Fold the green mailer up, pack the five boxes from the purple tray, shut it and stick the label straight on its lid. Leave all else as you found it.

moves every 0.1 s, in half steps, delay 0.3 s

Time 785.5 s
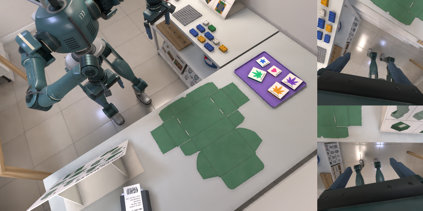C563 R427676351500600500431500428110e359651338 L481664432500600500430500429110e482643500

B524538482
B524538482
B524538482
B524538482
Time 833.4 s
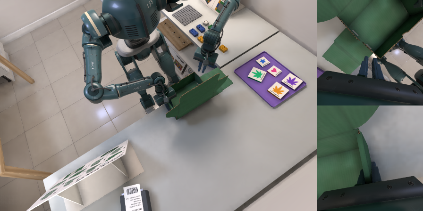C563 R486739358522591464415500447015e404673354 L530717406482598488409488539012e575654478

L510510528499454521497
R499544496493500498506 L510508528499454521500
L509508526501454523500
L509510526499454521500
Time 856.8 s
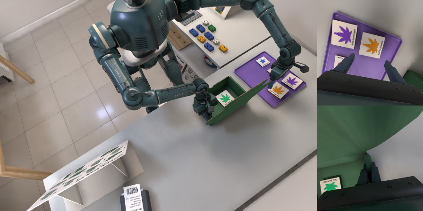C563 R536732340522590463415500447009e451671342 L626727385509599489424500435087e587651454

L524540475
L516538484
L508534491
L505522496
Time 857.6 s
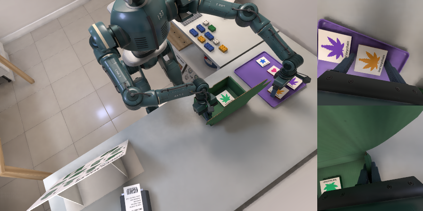C563 R536732340522590463415500447009e451671342 L632740378509599489424499435087e582662439

L500502497500500500500
hold
hold
hold
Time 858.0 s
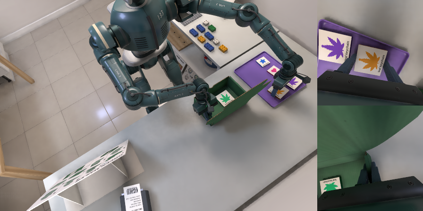C563 R536732340522590463415500447009e451671342 L632740378509599489424500435076e582662439

hold
L502502499500500500490
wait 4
L498466501
L489432506
Re498506501 L466426518501502502500e521436560
L442440530500504503500e519438577
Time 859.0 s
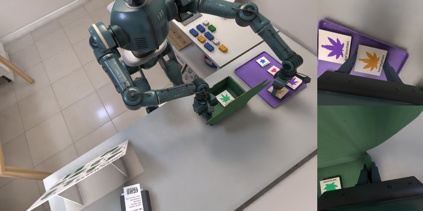C563 R536732340522590463415500447009e451671342 L631739378509599489424500435075e582662440

L426450533500504503500
L416456530501504502500
L411466514501506502500
L408476498500506503500
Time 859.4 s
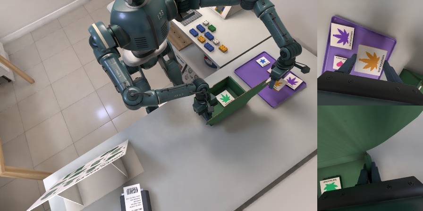C563 R536732340522590463415500447009e451671342 L622723383510599489423500437075e586650452

L404488481500506503500
L401496468501506502500e497486477
L399502462501506502500e494482458
L399502459501506502500e492484452
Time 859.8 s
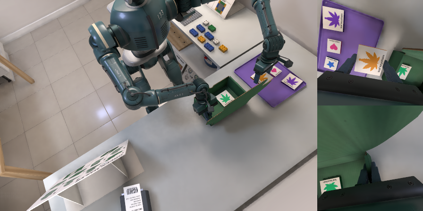C563 R536732340522590463415500447009e451671342 L602715385509599488420500440075e587644464

L399502459501506502500e490486446
L402504459500506503500
L414518465498506501500
L433538472500506500500
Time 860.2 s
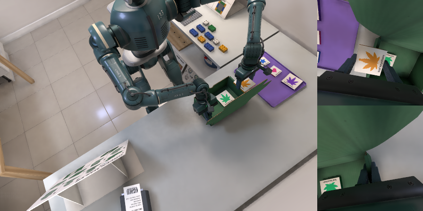C563 R536732340522590463415499447009e451671342 L579715377509599489417501444075e586641457

L463568484
L488594495e496536473
L500584500
L503558500
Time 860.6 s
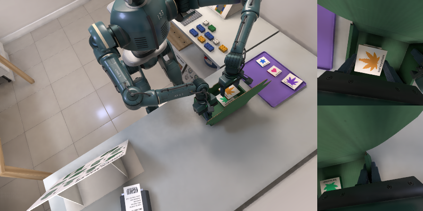C563 R536732340522590463415500447009e451671342 L562721371508599488415501447075e583641445

L503530500
L502510499
hold
hold
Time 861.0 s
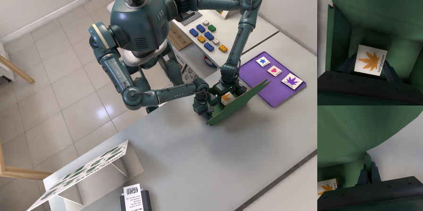C563 R536732340522590463415499447009e451671342 L561737371508599488415500447075e582648440

hold
L502502499501500502514
hold
L502502499500500500500
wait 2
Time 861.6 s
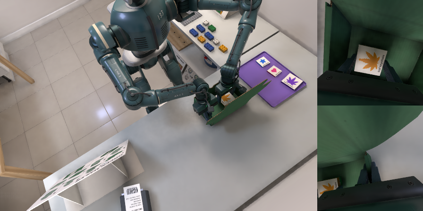C563 R536732340522590463415500447009e451671342 L561737371508599488415500447079e582649440

hold
L502482499
L502440499
L504412499e503456523
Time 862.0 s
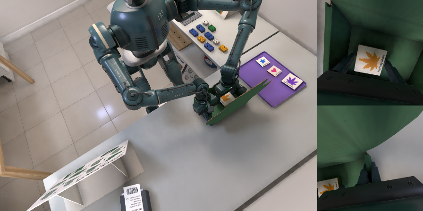C563 R536732340522590463415500447009e451671342 L561737371508599488415500447089e582649440

L514412501e503456526
L532432507500498500500e506468536
L562464519499494498500e511488548
L587490527497494497500e513502554
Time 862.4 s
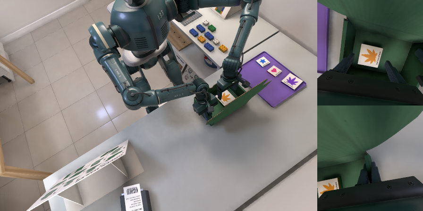C563 R536732340522590463415500447009e451671342 L562722371508599488415500447089e583643443

L598500531496494498500
L599504530496494498500
L598506531496494495500
L598510531496494495503
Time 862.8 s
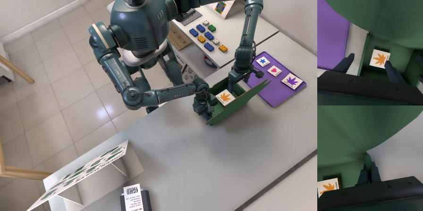C563 R536732340522590463415500447009e451671342 L577715376510599486417500444089e585640453

L598518531497494497500e503508532
L598524531497494497495
L597526529496494495500
L596530532496494495500
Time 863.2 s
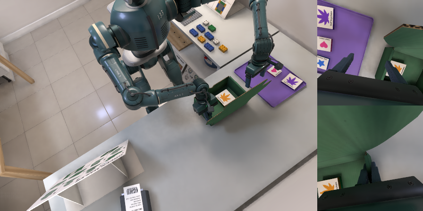C563 R536732340522590463415500447009e451671342 L598716383512598483420500440092e587643464

L595530531496494495500
L595530531497494497500
L597530529497494497500e501518486
L577524525497494497500e500512487
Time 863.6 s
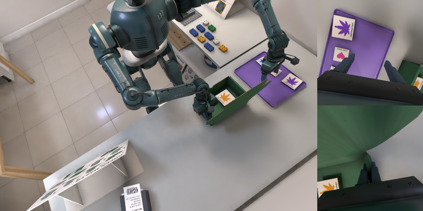C563 R536732340522590463415500447009e451671342 L620722390516597481422500437087e588647468

L539512512
hold
L502502496499500498500
hold
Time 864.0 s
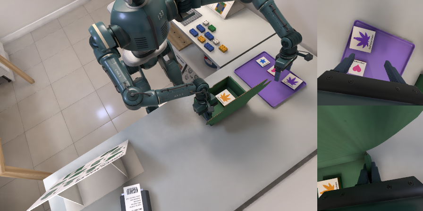C563 R536732340522590463415499447009e451671342 L637727395518596480425500434087e588651466

hold
hold
L514514470
L528528443501502502500
L532534435
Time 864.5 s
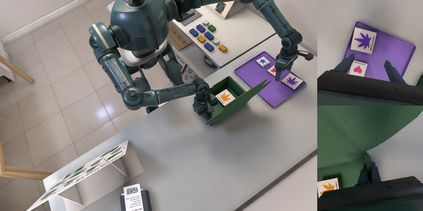C563 R536732340522590463415500447009e451671342 L638727395519596479425500434087e588651466

L529532440502502499500
L519532461
L506530482
L490520490
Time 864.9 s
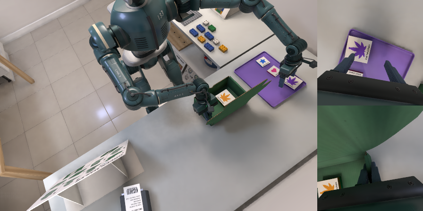C563 R536732340522590463415500447009e451671342 L642732386517596479424499434087e586657452

L474508488
L466504487498500501500
L467500491e508476519
L483482517
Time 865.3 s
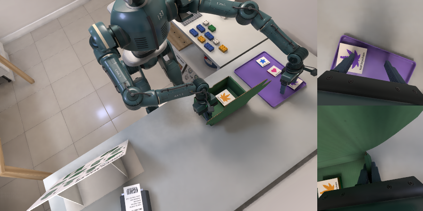C563 R536732340522590463415500447009e451671342 L643737380518596479424500435087e583662443

L500460544
L510456572
L510466582
L506484555
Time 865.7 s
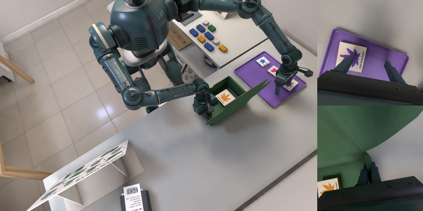C563 R536732340522590463415500447009e451671342 L637735380518596479424500435087e585657449

hold
hold
L502504499
hold
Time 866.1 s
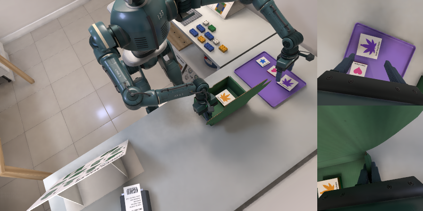C563 R536732340522590463415499447009e451671342 L638727395518596478424500435087e588652466

hold
hold
L518518488
L534534475
L535540474
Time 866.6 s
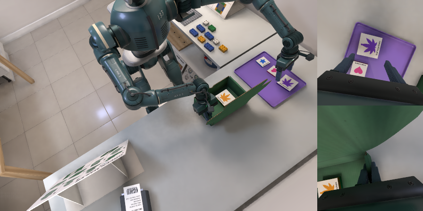C563 R536732340522590463415500447009e451671342 L638727395518596479424500435087e588652466

L532538479
L521536485
L511534488
L506522495
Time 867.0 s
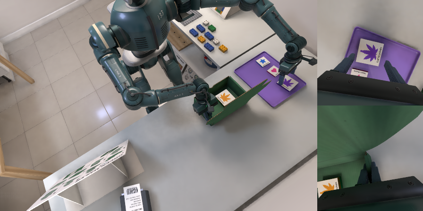C563 R536732340522590463415500447009e451671342 L643733391517596479424499435087e587657457

hold
hold
L502502499502500499481
L502502499
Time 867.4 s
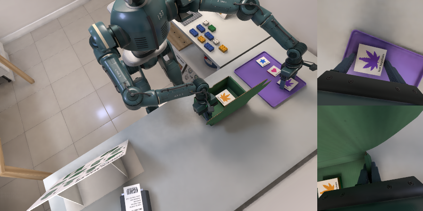C563 R536732340522590463415500447009e451671342 L646739389517596479424499435087e585663450

hold
hold
hold
hold
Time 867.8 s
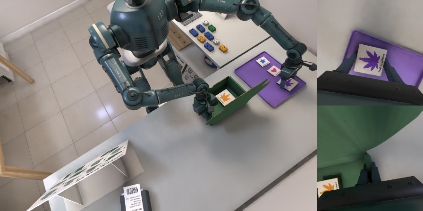C563 R536732340522590463415500447009e451671342 L646739389518596479424500435077e585662450

hold
L502502499500500500490
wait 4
L497468500501500502500
L488434502503500503500e509450526
L461430509509502508500
L430444516517504514500
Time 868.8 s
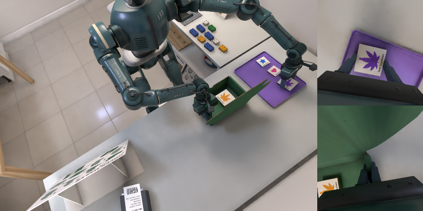C563 R536732340522590463415500447009e451671342 L646739389518596479424500435075e585662450

L412456510518506516500
L403464502517504517500
L399470490514504514500e499470508
L398476483512504511500e497470503
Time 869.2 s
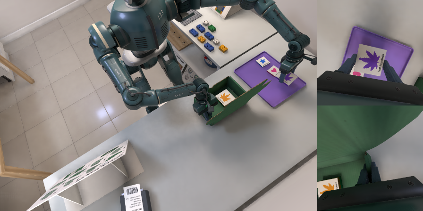C563 R536732340522590463415500447009e451671342 L638725391513598485423501436075e587651457

L397482476506504508500
L401488470501506502500
L401496465495506497500
L402500459489506496500e498488494
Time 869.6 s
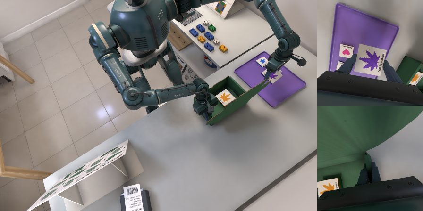C563 R536732340522590463415500447009e451671342 L616717390504600495421500439075e587644461

L403500458488506495500e496486483
L403502458486504493500e495486478
L403502458485504491500
L405502459486506493500
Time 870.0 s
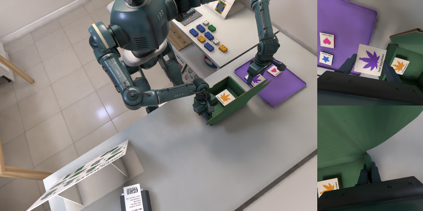C563 R536732340522590463415500447009e451671342 L593715383506599492418500442075e587641461

L414512462489506493500
L429528470491504495500
L456558482e493516459
L484584493497502500500e495532465
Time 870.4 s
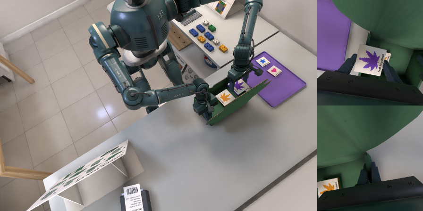C563 R536732340522590463415500447009e451671342 L572715375512597481416500445075e585639454

L500576497e498532478
L503552500500500500500
L503524500
hold
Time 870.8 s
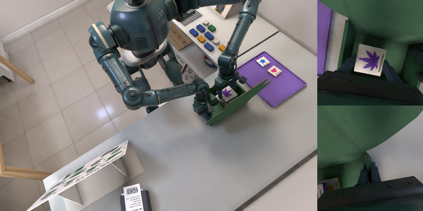C563 R536732340522590463415500447009e451671342 L561727370515596477415500447075e584643445

hold
L502502499
hold
hold
L502502499500500500514
